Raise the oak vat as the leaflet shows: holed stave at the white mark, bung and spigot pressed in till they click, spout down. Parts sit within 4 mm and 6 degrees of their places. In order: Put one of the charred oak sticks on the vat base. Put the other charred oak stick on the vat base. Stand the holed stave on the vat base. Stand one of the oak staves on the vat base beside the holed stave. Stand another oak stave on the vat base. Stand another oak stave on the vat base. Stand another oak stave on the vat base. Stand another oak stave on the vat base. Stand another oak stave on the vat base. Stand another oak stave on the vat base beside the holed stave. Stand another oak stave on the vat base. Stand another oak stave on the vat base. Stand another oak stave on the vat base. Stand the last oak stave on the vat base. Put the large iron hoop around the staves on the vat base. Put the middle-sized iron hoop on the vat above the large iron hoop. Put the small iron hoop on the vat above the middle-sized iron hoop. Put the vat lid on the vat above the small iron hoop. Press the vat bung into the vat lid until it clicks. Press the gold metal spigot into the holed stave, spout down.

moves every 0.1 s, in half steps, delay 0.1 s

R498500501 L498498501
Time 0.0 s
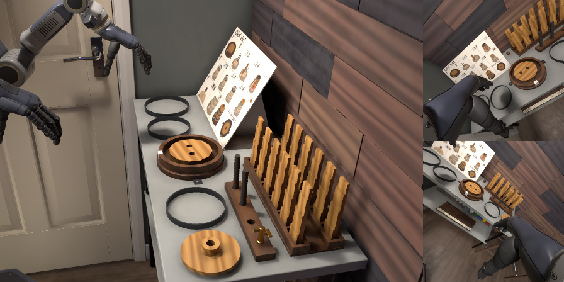C530 R405618456500600500597500523096t515488623i521606624m504606625r487607622l472604602e341628423 L441617553500600500403500477096t515512623i521394624m504394625r487393622l472396602e359618555

hold
Li501500500r500511501l500502501
Li502500500m501500500r500542494l502524507
Li502500500m502500500r502563467l506554496
Lr503549448l507560468
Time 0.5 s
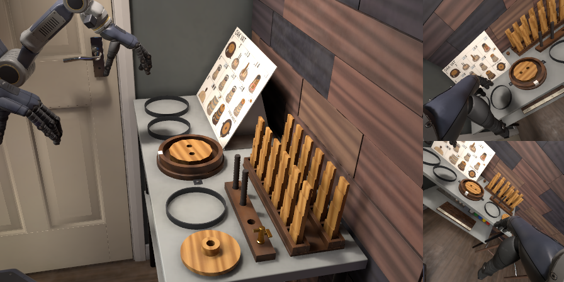C530 R405618456500600500597500523096t515488623i521606624m504606625r487607622l472604602e341628423 L441617553499600500403499477096t515512623i523395624m505394625r487425619l473412608e359617555

Ll505537455
Ll501510466
hold
Lr500500498l500498495
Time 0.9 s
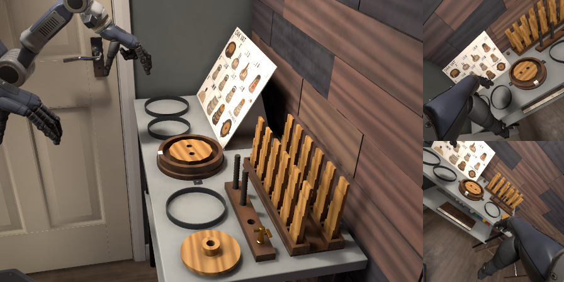C530 R405618456500600500597500523096t515488623i521606624m504606625r487607622l472604602e341628423 L441617553499600500403500477096t515512623i523394624m506394625r490460571l478462564e359617555

Lr500499496l501499497
Ri501500500r500489501l500498501
Ri502500500m501500500r500458494l502476507 Lr500500498l500500499
Ri502500500m502500500r502437467l506446496 Lr500500499
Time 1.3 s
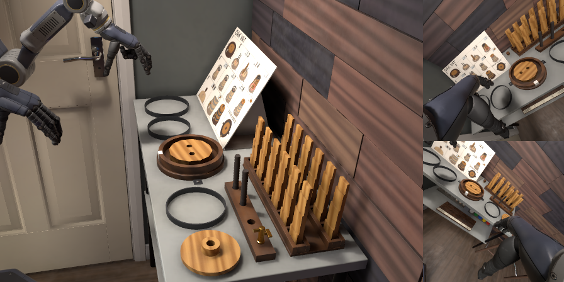C530 R405618456500600500597500523096t515488623i522605624m504606625r487598622l472602604e341628423 L441617553499600500403499477096t515512623i523394624m506394625r490460567l479461560e359617555

Rm502500500r503451448l507440468
Rr502479458l505463455
R496498502l501490466
hold
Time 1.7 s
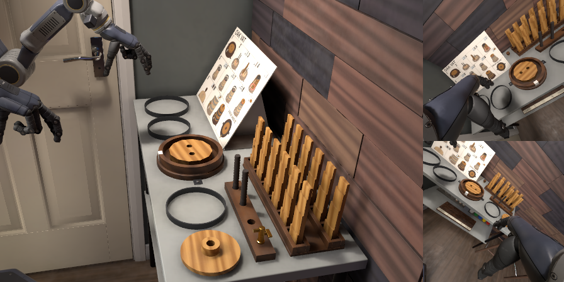C530 R405618456500600500597500523096t515488623i523606624m506606625r490540572l479537569e341628423 L441617553499600500403499477096t515512623i523394624m506394625r490460566l479461560e359617555

Rr500500498l500502495
R497494499r500500498l500501497e500496500 L496494502
R497482499r500500498l501500498e500482500 L496482502e500484500
R498466501r500500498e502468499 L498468501e500468500
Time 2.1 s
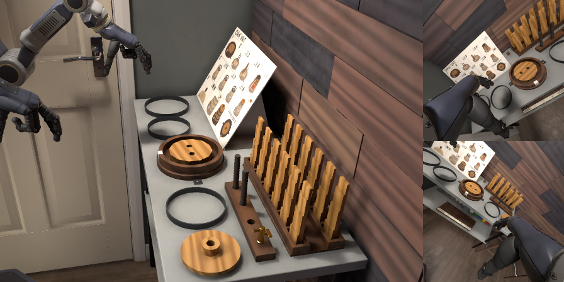C530 R405617456500600500597500523096t515488623i523606624m506606625r490540569l478539561e341627423 L441616553499600500403499477096t515512623i523394624m506394625r490460566l479461560e359617555

R496454502r500500498e509456492 L497454499e503458501
R496448502e516452482 L496448500e506454500
R498452501r500501499e513454486 L496452502e504456500
R498460501e502460499 L498458501e500460500
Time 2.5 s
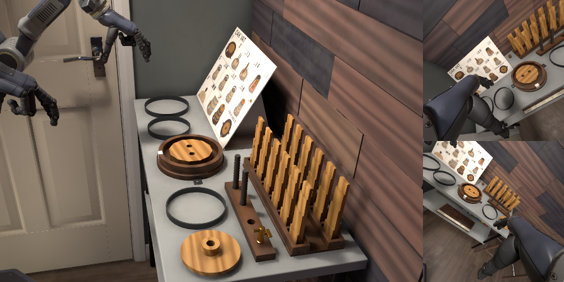C530 R405606456500600500597500523096t515488623i523606624m506606625r490539567l479539560e343618421 L441606553500600500403500477096t515512623i523394624m506394625r490460566l479461560e360609555

R498460501e500460500 L498460501e500460500
R496458502e502460499 L496460502e500458500
R496460502e499460503 L496460502e500460500
R498468501e487466514 L498468501e496464500
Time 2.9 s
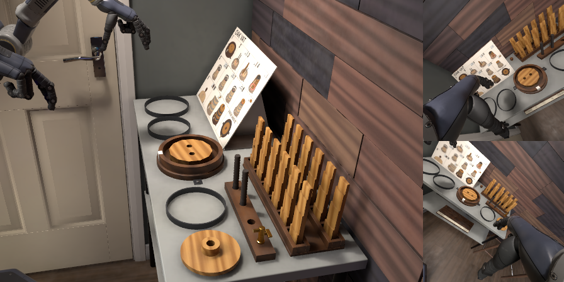C530 R405597456500600500597500523096t515488623i523606624m506606625r490540567l479539560e344609421 L441597553499600500403499477096t515512623i523394624m506394625r490460566l479461560e360600555

R498484501e482480519 L498482501e494476500
hold
hold
hold
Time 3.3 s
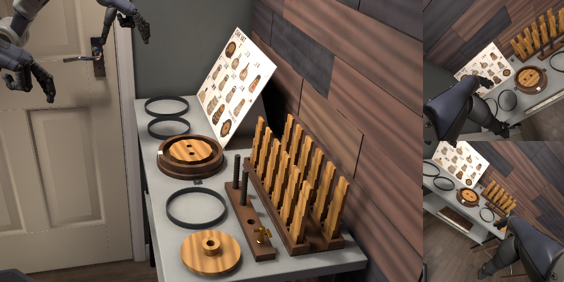C530 R405595456500600500597500523096t515488623i523606624m506606625r490540567l479539560e341604424 L441594553499600500403499477096t515512623i523394624m506394625r490460566l479461560e359594555

hold
hold
B502499500
B508498500
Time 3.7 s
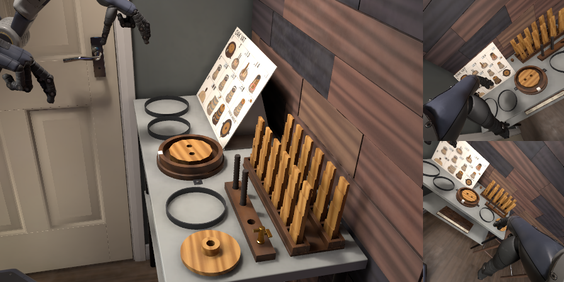C530 R405595456500600500597500523096t515488623i523606624m506606625r490540567l479539560e341604424 L441594553499600500403499477096t515512623i523394624m506394625r490460566l479461560e359594555

B515495500
B523493500
B529491500
B535489500
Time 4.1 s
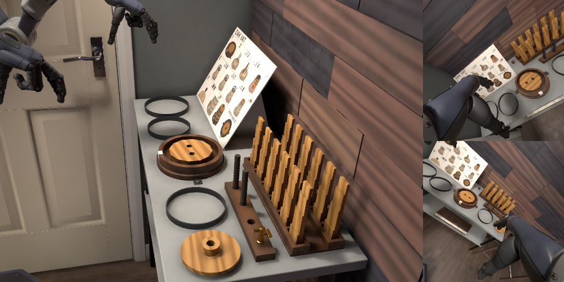C530 R412594455500600500597500523096t515488623i523606624m506606625r490540567l479539560e347604423 L449593552500600500403500477096t515512623i523394624m506394625r490460566l479461560e366594555

B541487500
B546486500
B549485500
L498500501 B552484500
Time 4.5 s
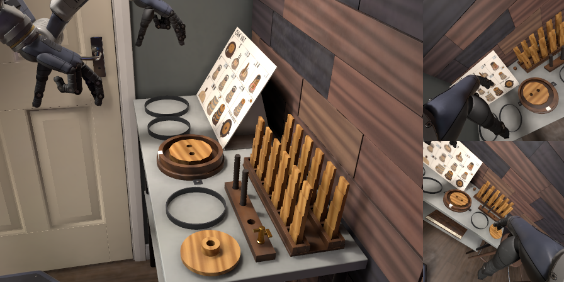C530 R433595454500600500597500523096t515488623i523606624m506606625r490540567l479539560e366604422 L469594551500600500403500477096t515512623i523394624m506394625r490460566l479461560e384594554

B554483500
B555482500
B556482500
B555483500
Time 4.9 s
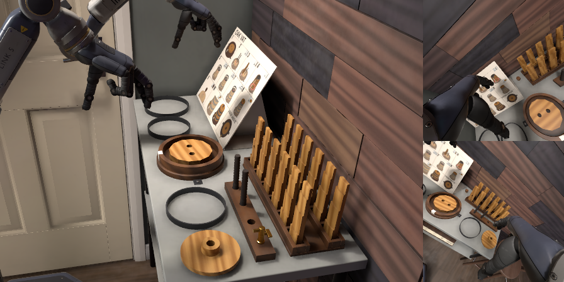C530 R458595452500600500597500523096t515488623i523606624m506606625r490540567l479539560e391604420 L495594549499600500403499477096t515512623i523394624m506394625r490460566l479461560e409594552

B553484500
B551484500
B548485500
B543486500
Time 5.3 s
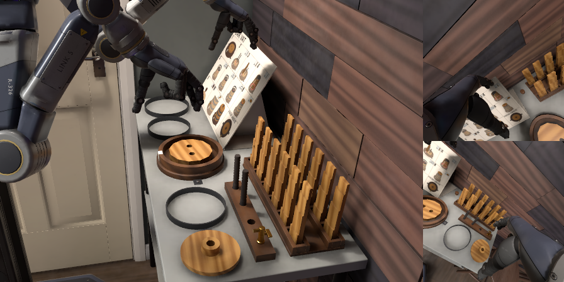C530 R483595450500600500597500523096t515488623i523606624m506606625r490540567l479539560e415604418 L519594547499600500403499477096t515512623i523394624m506394625r490460566l479461560e434595550

B538488500
B532490500
B526492500
B519494500
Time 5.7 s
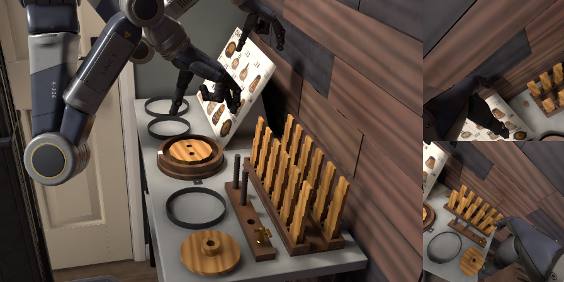C530 R500595449500600500597500523096t515488623i523606624m506606625r490540567l479539560e433604417 L536594546499600500403499477096t515512623i523394624m506394625r490460566l479461560e452595549

B512496500
hold
hold
hold
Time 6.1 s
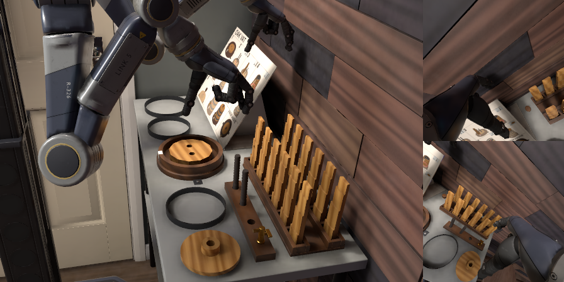C530 R504595449500600500597500523096t515488623i523606624m506606625r490540567l479539560e440605417 L540594546499600500403499477096t515512623i523394624m506394625r490460566l479461560e458595548

hold
hold
hold
hold
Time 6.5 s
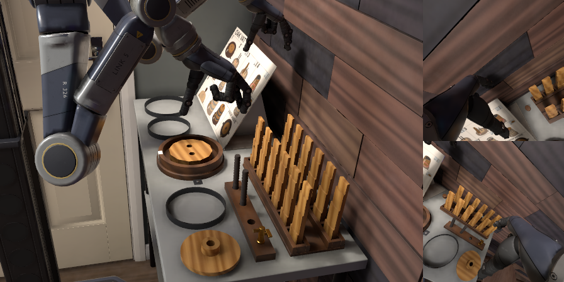C530 R503594449500600500597500523096t515488623i523606624m506606625r490540567l479539560e440604416 L540594546500600500403500477096t515512623i523394624m506394625r490460566l479461560e458594548

hold
hold
hold
R499504509t500503501i500494501m500497500 L486500508500502500500t500497501i500506501m500503500
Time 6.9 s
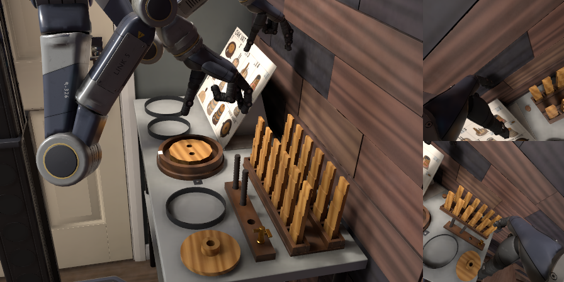C530 R504594449500600500597500523096t515488623i523606624m506606625r490540567l479539560e440604416 L540594546499600500403500477096t515512623i523394624m506394625r490460566l479461560e458594548

R507510521t500511501i500485501m500488500 L475504517t500489501i500515501m500512500
R515516539t500512501i500486501m500488500 L455510532500506500500t500488501i500514501m500512500
R520524557t500512500i501489500m500488500 L436514544500510500500t500488500i501511500m500512500
R523532570t500511500i501489500m500488500 L421516555500510500500t500489500i501511500m500512500
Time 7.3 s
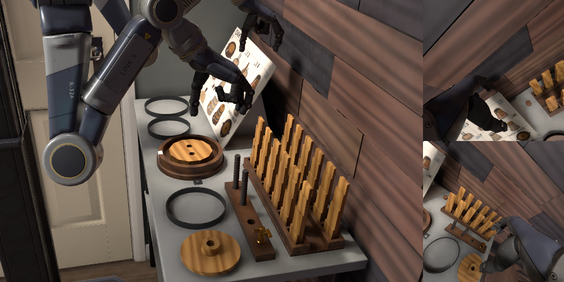C530 R506598455500600500597500523078t515499624i523591626m506595625r490540567l479539560e441605418 L533595550500600500402500480079t515501624i523409626m506405625r490460566l479461560e454597550

R527534580t500513500i500489500m500488500 L413516561500510500500t500487500i500511500m500512500
R529536583t500513500i500489500m500488500 L410518560500512500500t500487500i500511500m500512500
R531538583t500511500i500488500m500488500e550494505 L412518559498512501500t500489500i500512500m500512500
R532542580t500510500i500489500m500488500e551492507 L412518559498512501500t500490500i500512500m500512500
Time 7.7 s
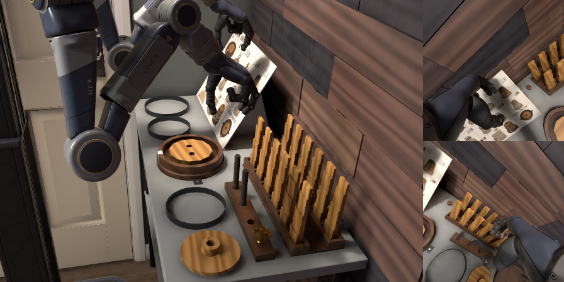C530 R513606472499600500597501523049t515514624i524577626m506579625r490540567l479539560e448605421 L514599563500600500401500489049t515486624i524423626m506421625r490460566l479461560e440604553

R530546576t500509500i500494500m500493500e543494514 L412518559501512502500t500491500i500506500m500511500
R524558562t500504500i500497500m500495500e514502518 L412518559501512502500t500491500i500504500m500505500
R517572545t500503500m500497500e484508518 L412518559500512500500t500497500m500503500
R508582523t500502499i500497499m500498499e455516517 L410518560500512500500t500501500
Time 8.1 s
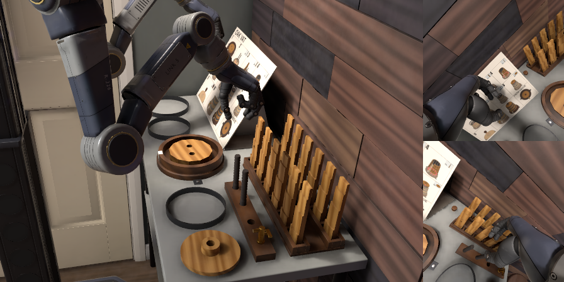C530 R519618488499600499597501523030t515523625i524568626m506569625r490540567l479539560e457604424 L495604577500600500400500498027t515475625i524433626m506432625r490460566l479461560e427608552

R500586506t501513497i499493498m500494498r500500498l500501498e435518517 L411516557501512502500t500495499i499504499m500504499r500500499l500500499
R500580500t500503500i500498500m500498500r500500499l500500499e438514518 L418516552501510502500t500498500i500500499m500501500r499500500l501500500
R499568498t501509498i499497499m500496499r500500498l500500498e455508511 L431514547501508502500i500499500r499500500
R499550498t499495501i500504501m500502501r500500501l500500501 L451510534501506502500r500500501
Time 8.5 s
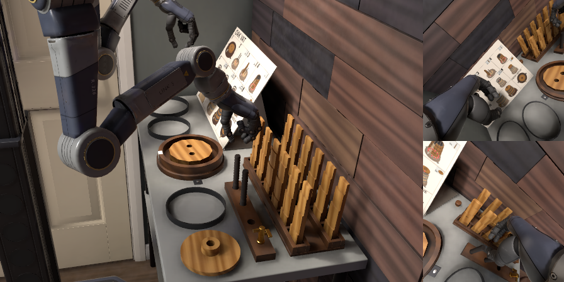C530 R520636490500600500597500523019t516530623i523564625m506565625r490540565l479539559e445607427 L476607589500600500400500506023t515472624i524435625m506435625r490460566l479461559e420609550

R499530498 L469506520500504500500
R499514498 L486504508
Rt500498501
Rm500501500 L497498499r500500499
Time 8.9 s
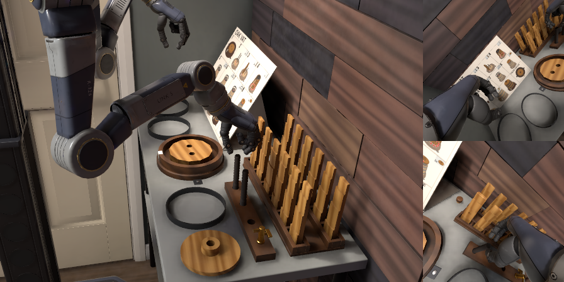C530 R520642490500600500597500523025t515527624i523567625m506567625r490540566l479539559e442608427 L471609593500600500400500509025t515473625i524433626m506434625r490460567l479461560e419609550

hold
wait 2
R497498499
R497498497 L497498497
hold
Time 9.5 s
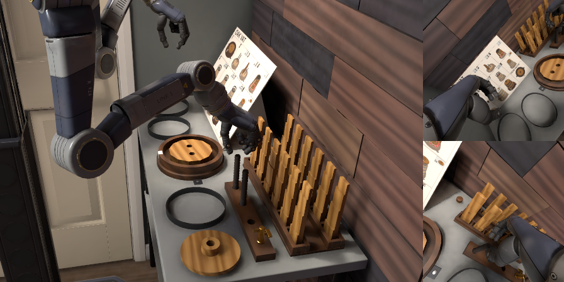C530 R520642490500600500597500523026t515526625i523567625m506567625r490540566l479539560e442608427 L471609593500600500400500509025t515473625i524433626m506434625r490460566l479461560e419609551

hold
R497498499
hold
R497502499
R499510498
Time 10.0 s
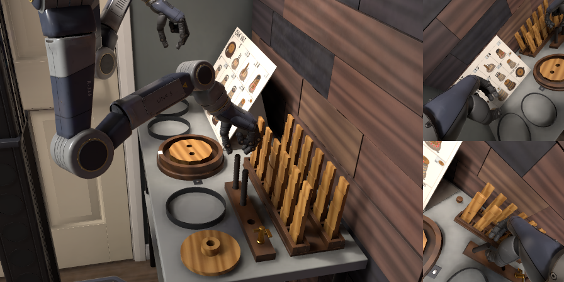C530 R520642490500600500597500523026t515526625i523567625m506567625r490540566l479539560e442608427 L471609593500600500400500509025t515473625i524433626m506434625r490460566l479461560e419609550

R498520496
R498528496500502500500
R500528496t500506500i500495500m500495500
R499524498
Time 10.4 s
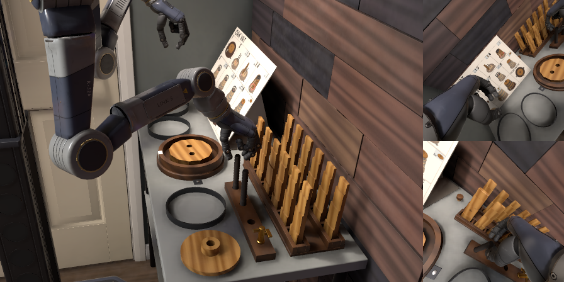C530 R520647489500600500597500522025t515527625i523567626m506567625r490540566l479539560e442607426 L471609593500600500400500509025t515473625i524433626m506434625r490460566l479461560e419609550

R497514499t500505500i500494500m500495500
R497504499t500505500i500494500m500495500
Rt500505500i500494500m500495500
Rt500505500i500494500m500495500
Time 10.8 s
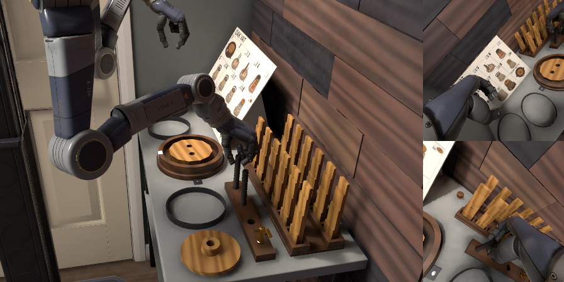C530 R520649489500600500598500522011t515533625i524559626m506560625r490540566l479539560e442607425 L471609593500600500400500509025t515473625i524433626m506434625r490460566l479461560e419609550

Rt500502499i500498499m500499499
Rt501508497i499497498m500498498r500500499l500500499
Rt501514495i499495497m500495497r500500497l501500497
Rt501516495i499493498m500494498
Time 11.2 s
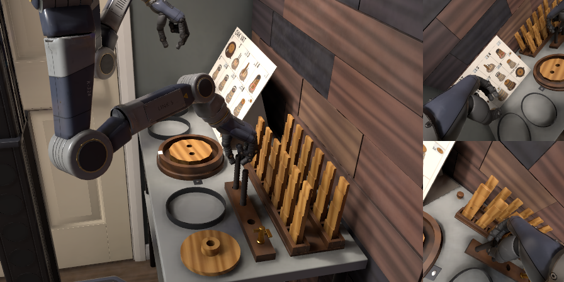C530 R520649489500600500598500522009t515535624i524558625m506559625r490540566l478539559e442607425 L471609593500600500400500509025t515473625i524433626m506434625r490460566l479461560e419609550

R497492499t501514495m500493497r500500497l501501497
R497480499i498493498r500500497
R497462499r500500497l500500498
R496440502r500500497l500500498
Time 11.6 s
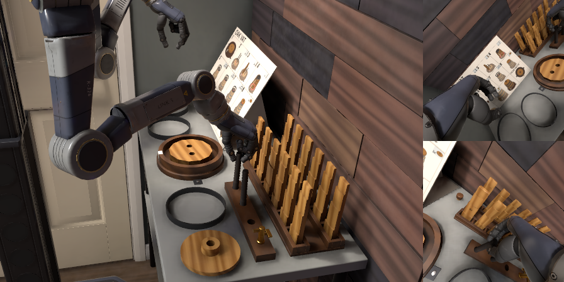C530 R520646489500600500598500522007t515536624i524557626m506560625r490540562l479540555e442607425 L471609593500600500400500509025t515473625i524433626m506434625r490460566l479461560e419609550

R489436509499500498500
R473452524501500497500r500501497l500501498
R460472543500500496500
R442490564502500495500
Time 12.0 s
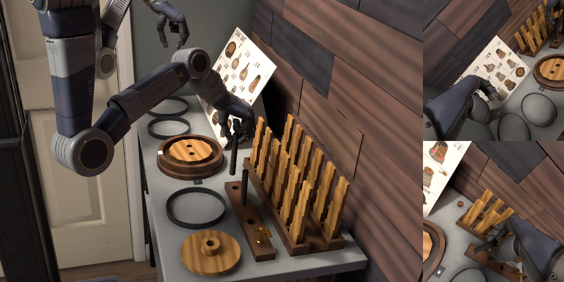C530 R517635493501600501598498522007t515536624i524557626m506560625r490541558l479541553e441608430 L471609593500600500400500509025t515473625i524433626m506434625r490460566l479461560e419609550

R432498576501500493500t502513496r500501498l500501498
R430500580501500493500
R426502581501500493500
R428502581501500493500r499502499
